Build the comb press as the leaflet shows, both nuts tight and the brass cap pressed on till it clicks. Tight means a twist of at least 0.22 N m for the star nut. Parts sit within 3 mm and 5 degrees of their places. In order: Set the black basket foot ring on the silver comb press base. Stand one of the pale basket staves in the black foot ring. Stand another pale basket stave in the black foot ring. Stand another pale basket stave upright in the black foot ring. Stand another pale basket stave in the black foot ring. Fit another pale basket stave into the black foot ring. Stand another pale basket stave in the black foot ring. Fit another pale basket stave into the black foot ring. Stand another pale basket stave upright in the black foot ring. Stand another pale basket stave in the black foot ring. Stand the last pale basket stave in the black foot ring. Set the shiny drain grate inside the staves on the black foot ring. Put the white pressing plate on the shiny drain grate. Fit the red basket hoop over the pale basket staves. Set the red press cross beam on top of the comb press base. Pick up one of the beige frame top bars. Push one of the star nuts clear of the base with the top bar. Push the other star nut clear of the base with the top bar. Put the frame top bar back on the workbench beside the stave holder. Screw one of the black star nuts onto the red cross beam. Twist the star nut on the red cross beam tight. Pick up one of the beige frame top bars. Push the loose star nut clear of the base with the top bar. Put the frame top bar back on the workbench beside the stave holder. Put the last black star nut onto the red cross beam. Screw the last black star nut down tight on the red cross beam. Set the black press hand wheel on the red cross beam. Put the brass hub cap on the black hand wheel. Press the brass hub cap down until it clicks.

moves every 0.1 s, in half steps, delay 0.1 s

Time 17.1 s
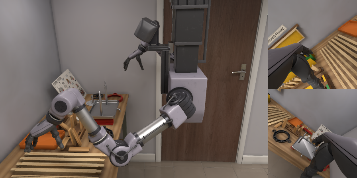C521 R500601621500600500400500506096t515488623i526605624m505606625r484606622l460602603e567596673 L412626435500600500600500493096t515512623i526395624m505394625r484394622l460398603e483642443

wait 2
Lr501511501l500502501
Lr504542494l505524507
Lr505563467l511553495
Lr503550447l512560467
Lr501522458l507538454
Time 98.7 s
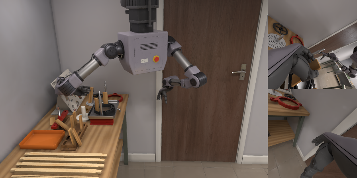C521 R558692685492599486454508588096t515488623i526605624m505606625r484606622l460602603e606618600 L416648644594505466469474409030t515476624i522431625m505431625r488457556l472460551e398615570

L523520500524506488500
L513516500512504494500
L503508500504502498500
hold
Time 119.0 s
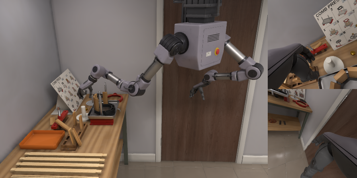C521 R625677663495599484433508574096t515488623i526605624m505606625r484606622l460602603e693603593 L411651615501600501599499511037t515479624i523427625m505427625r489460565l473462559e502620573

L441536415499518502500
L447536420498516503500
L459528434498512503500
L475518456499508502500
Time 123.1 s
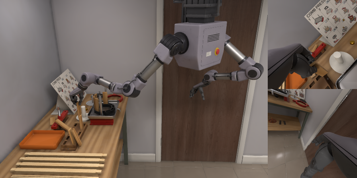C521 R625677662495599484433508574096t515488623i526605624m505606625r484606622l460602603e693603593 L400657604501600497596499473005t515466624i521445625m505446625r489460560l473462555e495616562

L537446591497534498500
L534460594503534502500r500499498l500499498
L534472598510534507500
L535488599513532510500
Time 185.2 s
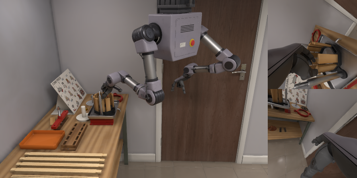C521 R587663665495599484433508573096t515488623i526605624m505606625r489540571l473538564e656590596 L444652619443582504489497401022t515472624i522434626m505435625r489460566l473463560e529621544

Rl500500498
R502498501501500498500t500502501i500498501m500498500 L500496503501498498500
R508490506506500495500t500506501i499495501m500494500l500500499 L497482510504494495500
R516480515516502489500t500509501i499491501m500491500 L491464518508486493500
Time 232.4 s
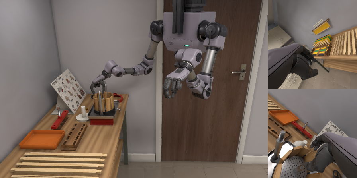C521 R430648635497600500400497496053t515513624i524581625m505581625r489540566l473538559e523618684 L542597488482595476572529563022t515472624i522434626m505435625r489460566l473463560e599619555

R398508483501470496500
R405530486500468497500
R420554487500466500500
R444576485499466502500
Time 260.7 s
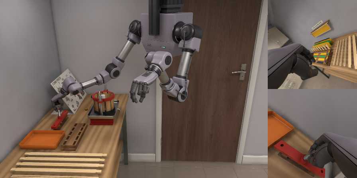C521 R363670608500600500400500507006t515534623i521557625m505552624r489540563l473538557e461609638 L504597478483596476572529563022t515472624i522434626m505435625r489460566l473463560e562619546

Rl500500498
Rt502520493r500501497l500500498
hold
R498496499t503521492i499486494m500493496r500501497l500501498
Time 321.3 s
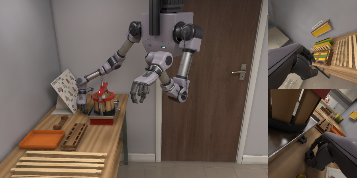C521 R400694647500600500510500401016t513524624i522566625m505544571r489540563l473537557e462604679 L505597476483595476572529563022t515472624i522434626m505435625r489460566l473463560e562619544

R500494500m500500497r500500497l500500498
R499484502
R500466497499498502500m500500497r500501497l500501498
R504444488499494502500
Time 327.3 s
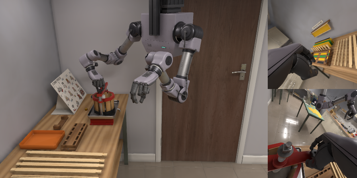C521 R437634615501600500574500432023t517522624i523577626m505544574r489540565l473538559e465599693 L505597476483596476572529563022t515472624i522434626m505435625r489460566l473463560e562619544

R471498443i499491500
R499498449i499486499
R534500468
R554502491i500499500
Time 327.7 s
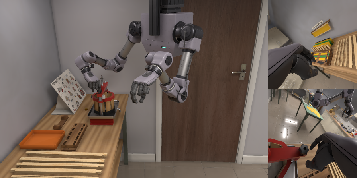C521 R434634604501600500573499432022t515520624i523571625m505544574r489540566l473538559e466608675 L505597476483595476572529563022t515472624i522434626m505435625r489460566l473463560e562619544

R555500524i500502500
R546500545
R525502556t507506500
R505502554t509512500
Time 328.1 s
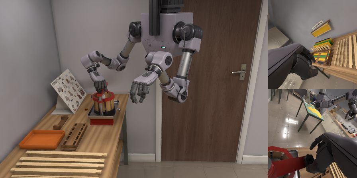C521 R443634609499600500574501432032t510511624i523572625m505544574r489540566l473538559e470608682 L504597476482595476572529563022t515472624i522434626m505435625r489460566l473463560e562619544

R467500530t504509500
R446500509t500502500
R444500478t499499500
R453500457
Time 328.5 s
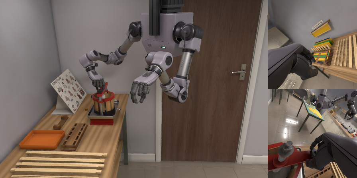C521 R437635615501600500574500432024t516522624i523577626m505544574r489540566l473538559e465599693 L505597476483596476572529563022t515472624i522434626m505435625r489460566l473463560e562619544

R469498441t499499500i499490500
R499500449i498486500
R536502469
R554500491i500499500
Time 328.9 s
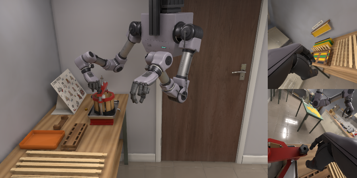C521 R434635604501600500573499432022t515520624i523571626m505544574r489540566l473538559e466608675 L505597476483595476572529563022t515472624i522434626m505435625r489460566l473463560e562619544

R556500522i500502500
R545500544
R527502558t507505500
R505502554t510512500
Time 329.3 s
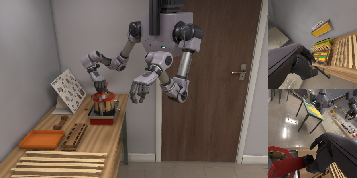C521 R443634609499600500574501432032t510511625i523572626m505544574r489540566l473538559e471608682 L504597476482595476572529563022t515472624i522434626m505435625r489460566l473463560e562619544

R467500530t505509500
R445498506t501502500
R444500478t499499500
R453500457t498498500
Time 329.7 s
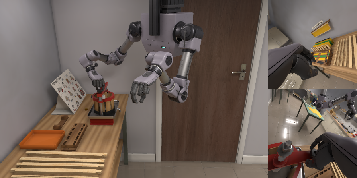C521 R437635615501600500574500432024t517522625i523577626m505544574r489540566l473538559e465599692 L505597476483596476572529563022t515472624i522434626m505435625r489460566l473463560e562619544

R469498441i499491499
R499498449i499486499
R535502471
R553502493i500499500
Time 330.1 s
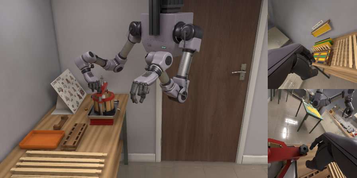C521 R434635604501600500573500432022t515520625i523571626m505544574r489540566l473538559e466609674 L505597476483595476572529563022t515472624i522434626m505435625r489460566l473463560e562619544

R556500522i500502500
R547500543
R528502556t507506500
R503502552t509513500
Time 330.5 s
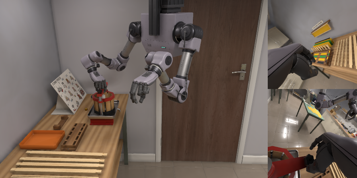C521 R443635609499600500574501432033t510510625i523572626m505544574r489540566l473538559e471608682 L504597476482596476572529563022t515472624i522434626m505435625r489460566l473463560e562619544

R466500532t505510499
R444498508t500502500
R444500478t499499500
R453500457
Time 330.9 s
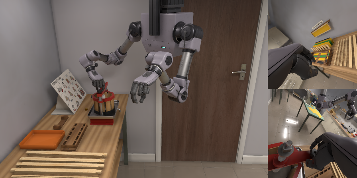C521 R438635615500600500574500432021t517523624i523573626m505544574r489540566l473538559e465599692 L505597476482596476572529563022t515472624i522434626m505435625r489460566l473463560e562619544

R469498444i499490499
R499500449t499499500i498486499
R534502475
R546500502i500499500
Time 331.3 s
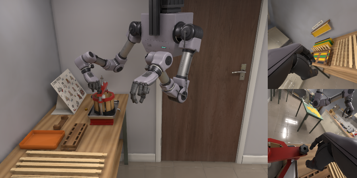C521 R434635604501600500574499432022t515521624i523571625m505544574r489540566l473538559e466608675 L505597476483595476572529563022t515472624i522434626m505435625r489460566l473463560e562619544

R529500525i500502500
R504500531
R496500522
Rt501501500
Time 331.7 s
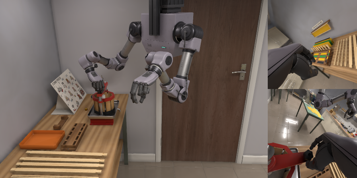C521 R438635609500600500574500432023t514520624i523572625m505544574r489540566l473538559e468607681 L505597476482596476572529563022t515472624i522434626m505435625r489460566l473463560e562619544

hold
hold
R516500519
R526500535
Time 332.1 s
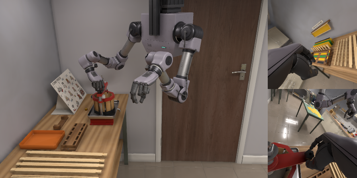C521 R438635609500600500573500432023t515520624i523573625m505544574r489540566l473538559e468606683 L505597476482595476572529563022t515472624i522434626m505435625r489460566l473463560e562619544

R500500533
R466500512
R449500481
R454500458
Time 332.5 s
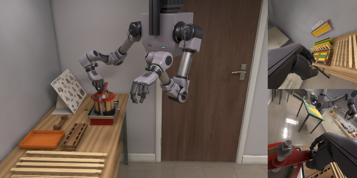C521 R437635614501600500574500432025t515520624i523577626m505544574r489540566l473538559e465600692 L505597476483596476572529563022t515472624i522434626m505435625r489460566l473463560e562619544

R471500443i499490500
R497500448i499486499
R536500469
R554500491i500499500
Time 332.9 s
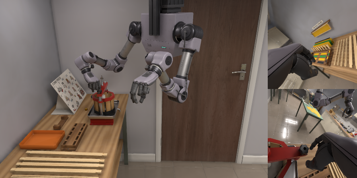C521 R434635604501600500573500432022t515520624i523571625m505544574r489540566l473538559e466609674 L505597476483595476572529563022t515472624i522434626m505435625r489460566l473463560e562619544

R555502524i500502501
R547502543
R528502556i500501500
R503502552t509513500
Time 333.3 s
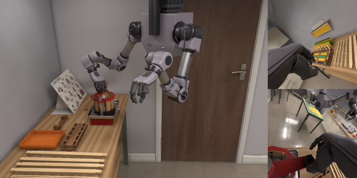C521 R442635608499600500574501432033t508510624i523572626m505544574r489540566l473538559e471609682 L504597476482595476572529563022t515472624i522434626m505435625r489460566l473463560e562619544

R466498532t505510499
R446498509t501502500
R442500477t499499500
R453502457
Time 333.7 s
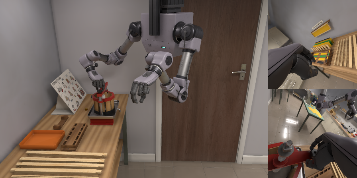C521 R437635615501600500574500432023t517522624i523577626m505544574r489540566l473538559e465599692 L505597476483596476572529563022t515472624i522434626m505435625r489460566l473463560e562619544

R471500443i499491499
R499500449i499486499
R534500468
R553500493i500499500
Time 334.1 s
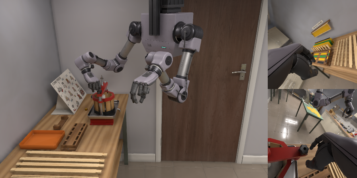C521 R434635604501600500574499432022t515521624i523571625m505544574r489540566l473538559e466609674 L505597476483595476572529563022t515472624i522434626m505435625r489460566l473463560e562619544

R555500524i500502500
R547500543
R528502556
R505502554t509512500
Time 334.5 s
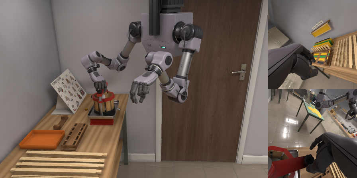C521 R443635610499600500574501432032t510511625i523572625m505544574r489540566l473538559e471609682 L504597476482595476572529563022t515472624i522434626m505435625r489460566l473463560e562619544

R467500530t505509499
R445500506t501502500
R442500477t499499500
R453500457
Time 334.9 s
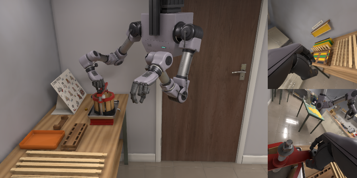C521 R437635614501600500574499432024t517522624i523577626m505544574r489540566l473538559e466600692 L505597476483596476572529563022t515472624i522434626m505435625r489460566l473463560e562619544

R471498443i499490499
R499500449i499486499
R536502469
R554500491i500499500
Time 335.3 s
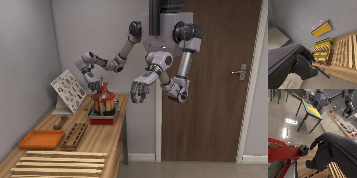C521 R434635604501600500574500432022t516520624i523571625m505544574r489540566l473538559e466609674 L505597476483595476572529563022t515472624i522434626m505435625r489460566l473463560e562619544

R556500522i500502500
R547500543
R527502558
R505502554t509513500
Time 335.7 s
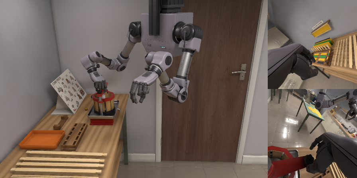C521 R443635609499600500574501432033t510510624i523572625m505544574r489540566l473538559e471609682 L504597476482595476572529563022t515472624i522434626m505435625r489460566l473463560e562619544

R467500530
R445500506t500502500
R441500478t499499500
R453500457
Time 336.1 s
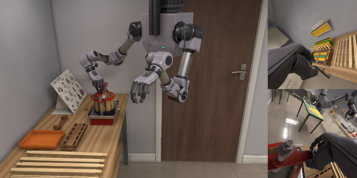C521 R437636615501600500574499432024t516522624i523577626m505544574r489540566l473538559e466600692 L505597476483596476572529563022t515472624i522434626m505435625r489460566l473463560e562619544

R471498443i499490500
R499500449i499485499
R534502468i499493500
R553500493i500499500
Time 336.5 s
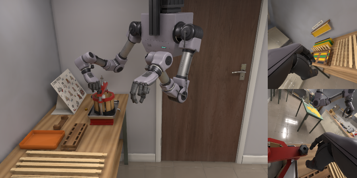C521 R433635605501600500574499432022t515521624i523572626m505544574r489540566l473538559e466609674 L505597476483595476572529563022t515472624i522434626m505435625r489460566l473463560e562619544

R558500523i500502500
R549500545i500502500
R528502556
R503502552t509513500
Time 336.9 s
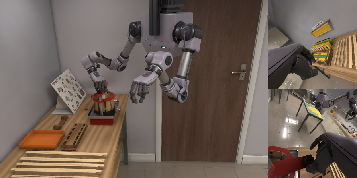C521 R443635609499600500574501432033t510510624i523572625m505544574r489540566l473538559e471609682 L504597476482596476572529563022t515472624i522434626m505435625r489460566l473463560e562619544

R467500530t505510499
R444500508t501502500
R443500479t499499500
R453500457
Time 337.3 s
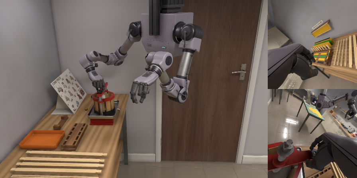C521 R437636615501600500574499432024t517522624i523577626m505544574r489540566l473538559e466600692 L505597476483596476572529563022t515472624i522434626m505435625r489460566l473463560e562619544

R469498441i499490499
R497498448i498485499
R536500469
R554502491i500499500
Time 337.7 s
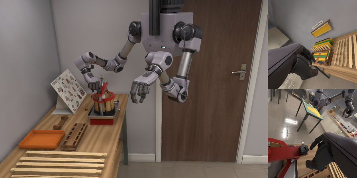C521 R434635604500600500574500432022t515521624i523571625m505544574r489540566l473538559e466609674 L505597476483595476572529563022t515472624i522434626m505435625r489460566l473463560e562619544

R556502522i500502500
R547500543
R527502558
R504502561t516508501
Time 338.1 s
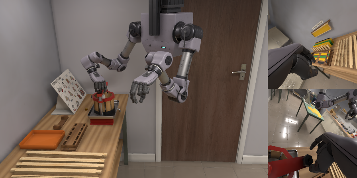C521 R442635608499600499574500433031t500512623i523572625m505544574r489540566l473538559e471609681 L504597476482595476572529563022t515472624i522434626m505435625r489460566l473463560e562619544

R474500538t513512500
R445500506t503503500
R442500477t499500500
R453500457
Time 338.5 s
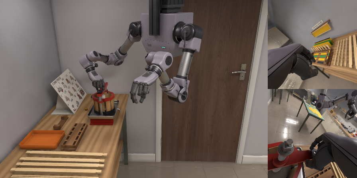C521 R437636615501600500574500433023t517522624i523576626m505544574r489540566l473538559e466600692 L505597476483596476572529563022t515472624i522434626m505435625r489460566l473463560e562619544

R469498439t498499500i499492500
R493496442i499486499
R532500474
R546502502i500499500
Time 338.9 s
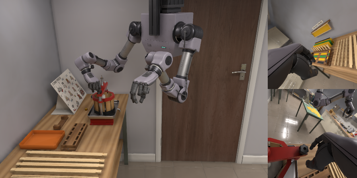C521 R433636605501600500574499432022t515521624i523572626m505544574r489540566l473538559e466609674 L505597476482595476572529563022t515472624i522434626m505435625r489460566l473463560e562619544

R529500525i500502500
R506500532
R496500525i500501500
Rt502501500
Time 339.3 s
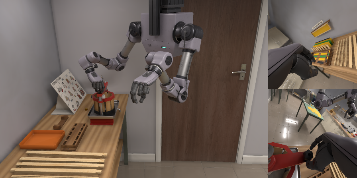C521 R438636608500600500574500432024t514519624i523572625m505544574r489540566l473538559e469608681 L505597476482595476572529563022t515472624i522434626m505435625r489460566l473463560e562619544

Rt501500500
hold
Rt500501500i500499500
Rt500505500i500496500
hold
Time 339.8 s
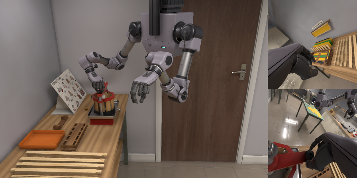C521 R438636609500600500573500432022t515521624i523572625m505544574r489540566l473538559e468607683 L505597476483595476572529563022t515472624i522434626m505435625r489460566l473463560e562619544

Ri500496500
Rt500499500i500496500
Ri500496500
Rt500511498i499491498m500500499r500500499l500500499
Rt501523494i498480493m500500497r500500497l500500497
R499500502500502500500t503531489i498472487
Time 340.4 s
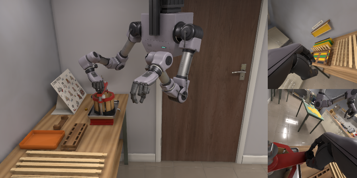C521 R438636609500600500573500432017t515524624i522567626m505544574r489540566l473538559e468607683 L505597476483595476572529563022t515472624i522434626m505435625r489460566l473463560e562619544

R500500500500510500500m500500497r500500497l500500498
R498500499500522500500t504530489i497471487m500500497r500500497l500500498
R497498500500528500500m500500497l500500498
R497498500500528500500m500500497r500500497l500500498
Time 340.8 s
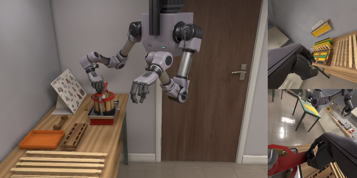C521 R438636609500600500568500427014t513526624i522566625m505544570r489540562l473538556e469605686 L505597476483596476572529563022t515472624i522434626m505435625r489460566l473463560e562619544

R497498500499528502500
R496498499499530502500t510529490m500500497r500501497l500501498
R496498499499530502500
R494498498499528502500t513529490m500500497r500501498l500501498
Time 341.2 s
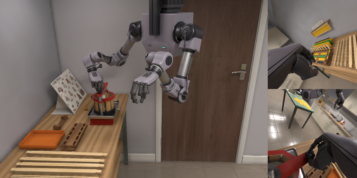C521 R438636610501600500550500413013t508527623i522566625m505544566r488541558l473538553e470601693 L505597476483596476572529563022t515472624i522434626m505435625r489460566l473463560e562619544

R496498499499524502500
R496498499500516500500
R496498499500512500500t515530489m500501499r500501499l500501499
R496498499500512500500
